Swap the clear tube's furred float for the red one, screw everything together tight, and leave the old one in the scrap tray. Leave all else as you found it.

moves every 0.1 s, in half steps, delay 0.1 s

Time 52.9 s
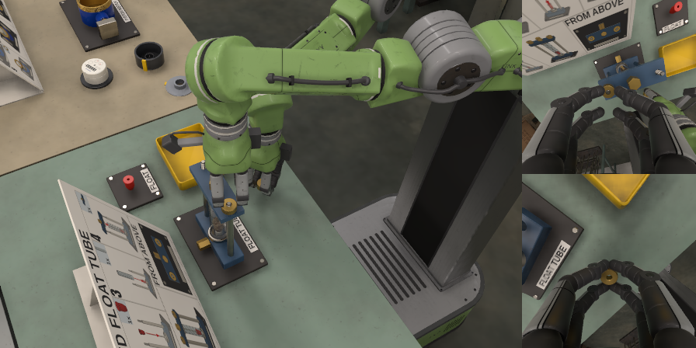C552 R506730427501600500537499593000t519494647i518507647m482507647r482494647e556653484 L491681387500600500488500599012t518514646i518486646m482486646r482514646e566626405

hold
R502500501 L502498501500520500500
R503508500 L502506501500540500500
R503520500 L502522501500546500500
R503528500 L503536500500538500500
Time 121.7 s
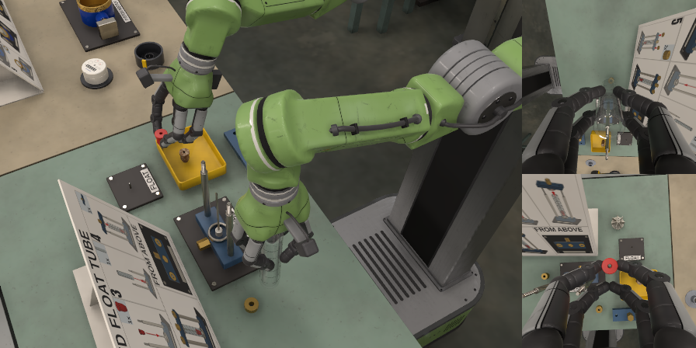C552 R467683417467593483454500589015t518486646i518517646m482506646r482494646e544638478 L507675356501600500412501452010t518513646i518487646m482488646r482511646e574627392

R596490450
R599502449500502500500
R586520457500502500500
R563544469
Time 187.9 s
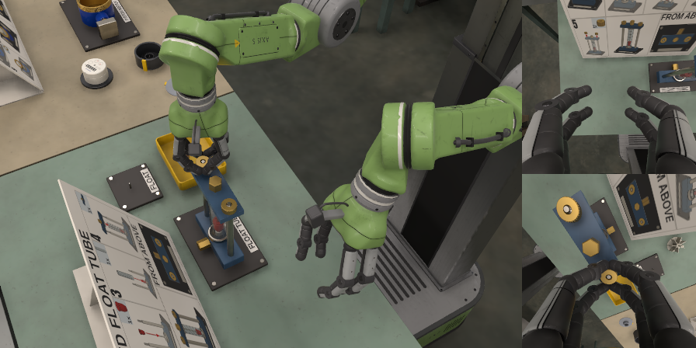C552 R479690409500600501400500500000t519494647i518507647m482507647r482494647e531650461 L527682353468592478459508591050t519533646i518467647m482467647r482533647e608648408

hold
R500500503500492500500t500502499i500497499m500497499r500503499
R500500503500478500500t500498499i500501499m500501499r500499499
R500498503500442500500t500494500i500505500m500505500r500494500
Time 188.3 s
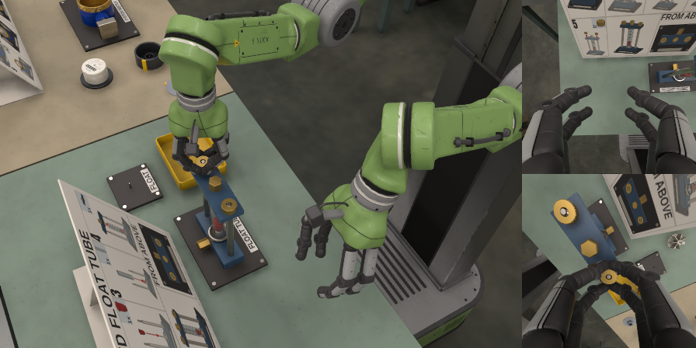C552 R479690409500600500400500501000t519494647i518507647m482507647r482494647e531650461 L527682353468592478459508591050t519533646i518467647m482467647r482533647e608648408

R502498504500406500500t500493500i500507500m500506500r500493500
R503498502500386500500t500494500r500494500
R503498502500382500500m500503500r500497500
R503498502500382500500
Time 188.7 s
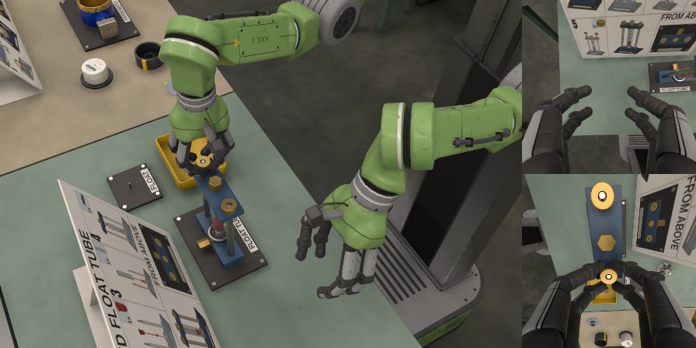C552 R479690409500600501416500446010t519487647i518512646m482512647r482487647e531649461 L527682353468592478459508591050t519533646i518467647m482467647r482533647e608648408

R502498504500382500500t500501500
R500498503500382500500t500501500
R500498503500382500500
R502498501498382499500
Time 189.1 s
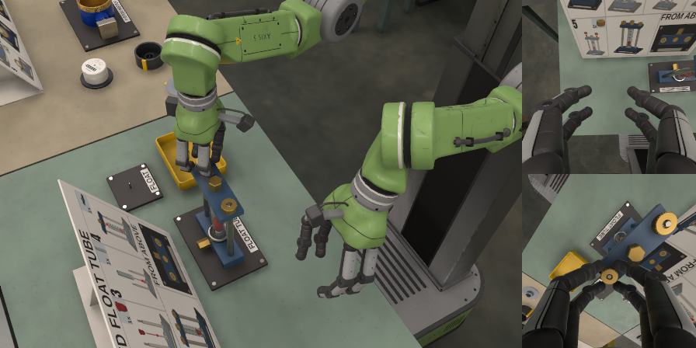C552 R479690409499600500473500404012t519486646i518514646m482513646r482486647e532647462 L527682353468592478459508591050t519533646i518467647m482467647r482533647e608648408

R503500502500382500500
R500498503500382500500
R502500504500382500500
R500498503500382500500
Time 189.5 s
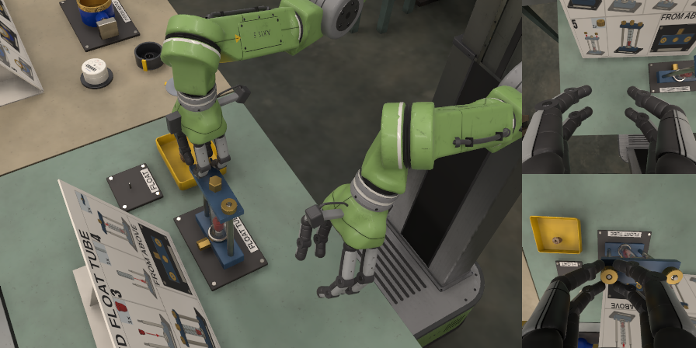C552 R479690409500600500562500422011t519487646i518514646m482513646r482486647e532645462 L527682353468592478459508591050t519533646i518467647m482467647r482533647e608648408

R502498501500382500500
R502498501500382500500
R503498502500380500500
R502498504499380502500
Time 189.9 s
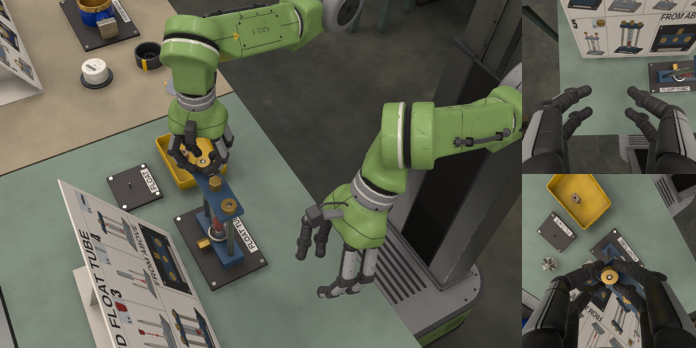C552 R479690409500600500600500493011t519487646i518514646m482513646r482487647e532643462 L527682353468592478459508591050t519533646i518467647m482467647r482533647e608648408

R503498502500382500500
R502498501500382500500
R502498501500382500500
R500498503500382500500
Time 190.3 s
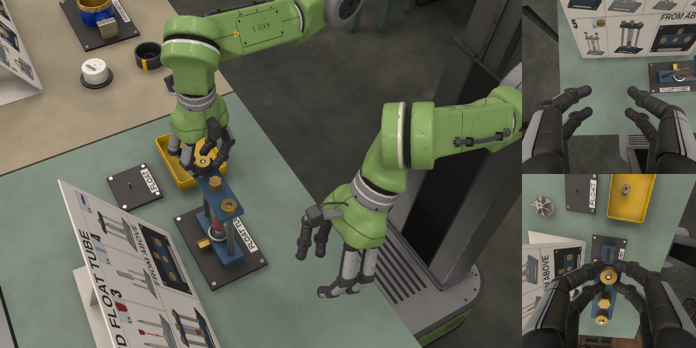C552 R479690409500600500572499570011t519487646i518514646m482513646r482486647e533640463 L527682353468592478459508591050t519533646i518467647m482467647r482533647e608648408

R500498503500382500500
R500498503498382499500
R503500502498382499500
R502498504499382502500
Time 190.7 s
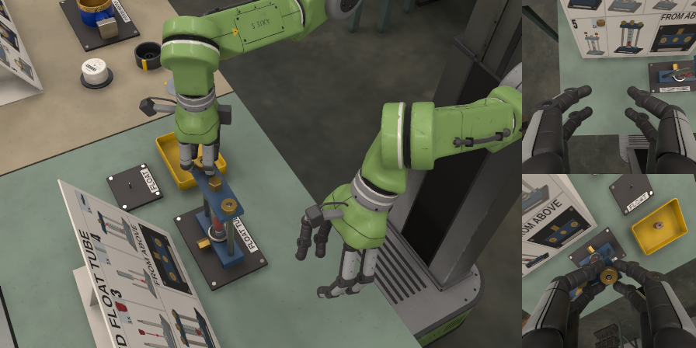C552 R479690409501600501496499600011t519487646i518514646m482513646r482486647e533636463 L527682353468592478459508591050t519533646i518467647m482467647r482533647e608648408

R502498501499382502500
R502498501500382500500
R502500501500390500500
R500498503500428500500
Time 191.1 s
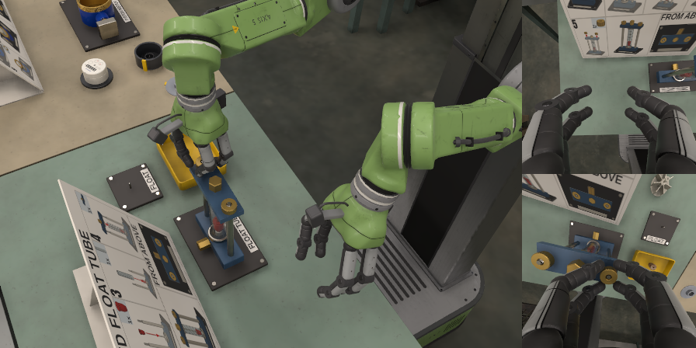C552 R479690409500600501424500564011t519487646i518514646m482513646r482486647e533633463 L527682353468592478459508591050t519533646i518467647m482467647r482533647e608648408

R502498504500470500500
hold
hold
hold
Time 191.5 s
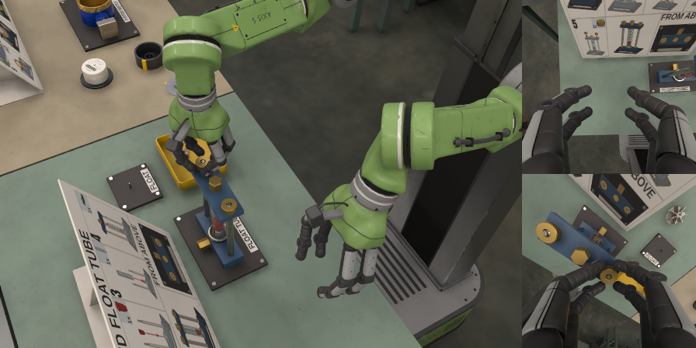C552 R479690409500600501407500536011t519487646i518514646m482513646r482487647e533631463 L527682353468592478459508591050t519533646i518467647m482467647r482533647e608648408

hold
Rt500504500i500495500m500495500r500505500
hold
Rt500504500i500495500m500495500r500505500
Rt500505500i500495500m500495500r500505500
Ri500495500m500495500r500505500
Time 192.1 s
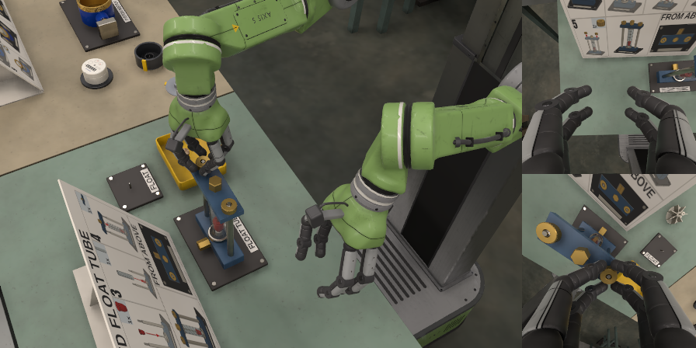C552 R479690409500600501407500537004t519490646i518510647m482510647r482490647e533631463 L527682353468592478459508591050t519533646i518467647m482467647r482533647e608648408

Rt500503500i500498500m500498500r500502500
Rt500506497i500491496m500491496r500509496
Rt500511495i500483492m500483492r500517492
Rt500515493i500479489m500479489r500521489
hold
R500500503500504500500
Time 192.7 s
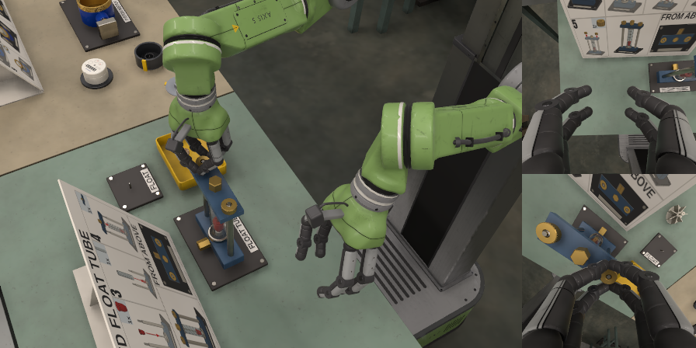C552 R479690409500600501407500537000t519495646i518506646m482505646r482494646e533631463 L527682353468592478459508591050t519533646i518467647m482467647r482533647e608648408

R502500504500512500500
R503500502500538500500t499510495i500485492m500483491r500518491
R503500502500576500500t499507496i500488494m500486493r500515493
R500498503500606500500t499509495i500486493m500486493r500515493e498506499
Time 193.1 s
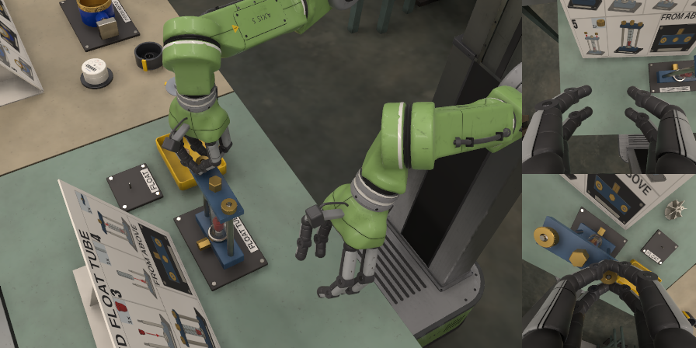C552 R479690409500600501412500547000t519496646i518503645m482503645r482497646e533632463 L527682353468592478459508591050t519533646i518467647m482467647r482533647e608648408

R500498503500618500500t500511494i500485492m500483491r500516491
R500498503500618500500t500513493i500483491m500481490r500518490
R502498501499618502500
R502498501499618502500
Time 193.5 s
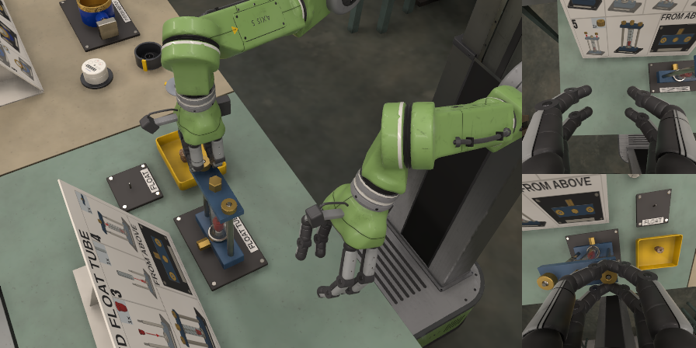C552 R479690409501600501471500596000t519495646i518502645m482504646r482497646e533634463 L527682353468592478459508591050t519533646i518467647m482467647r482533647e608647408

R500498503500620500500
R500498503500618500500
R500500503500618500500
R500500503500618500500
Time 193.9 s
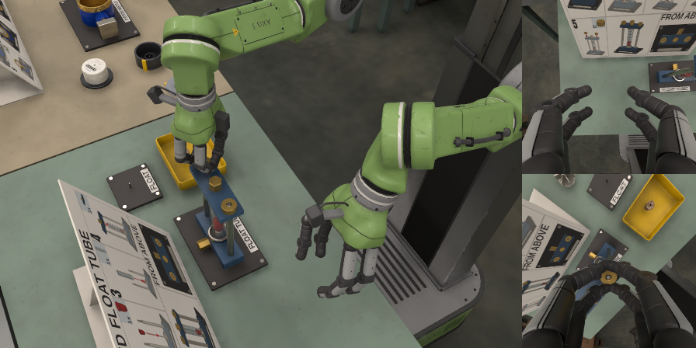C552 R479690409501600500542500591000t519495646i518502645m482504646r482498645e533638463 L527682353468592478459508591050t519533646i518467647m482467647r482533647e608647408

R500498503500618500500
R500498503500618500500
R500498503500618500500
R500498503500618500500
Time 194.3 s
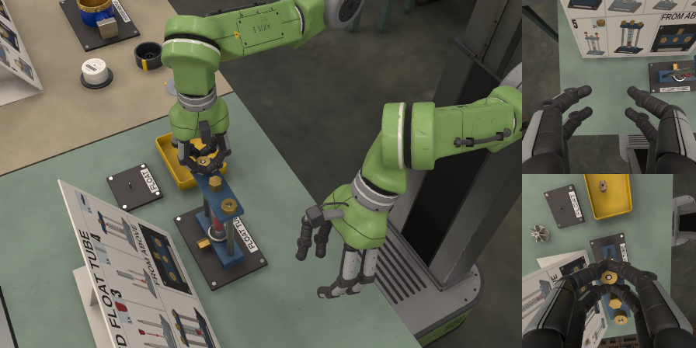C552 R479690409500600500598500519000t519495646i518502645m482505647r482498645e533642463 L527682353468592478459508591050t519533646i518467647m482467647r482533647e608647408

R502500504500620500500
R500500503500620500500
R500500503500618500500
R502498504500618500500
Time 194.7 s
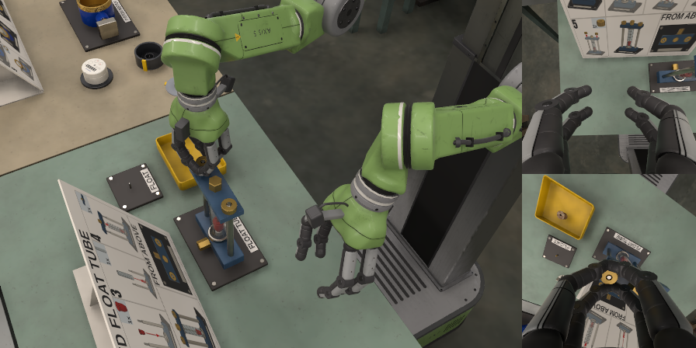C552 R479690409500600500580500440000t519496646i518502645m482506647r482498645e532645463 L527682353468592478459508591050t519533646i518467647m482467647r482533647e608647408

R500498503500618500500
R500498503500618500500r500516491
R500498503500618500500
R500498503500618500500
